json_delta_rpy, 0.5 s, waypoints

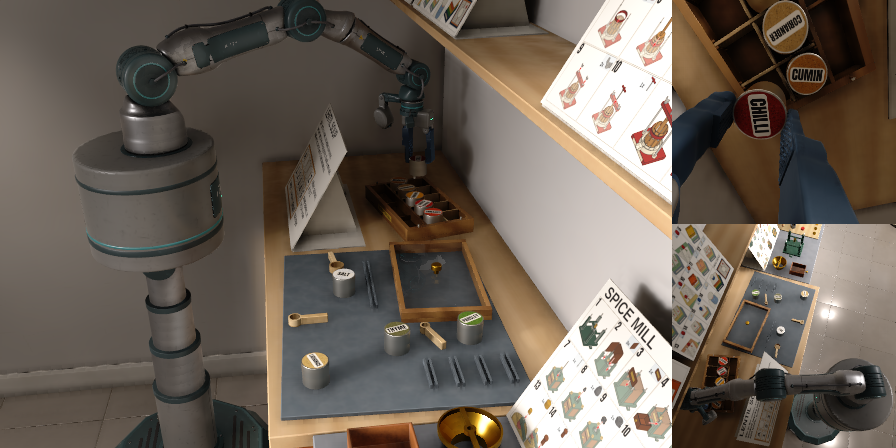R 718 240 114, -1 0 -100, -83 55 1, 50. Base. Camera 324 -1680 847, 8 90 -43, 99 -10 -4

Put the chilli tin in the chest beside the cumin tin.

{"arm": {"position": {"x": 0.1, "y": 0.3, "z": -16.5}, "rotation": {"roll": -0.3, "pitch": -0.4, "yaw": 0.0}, "grip": 0.44}}
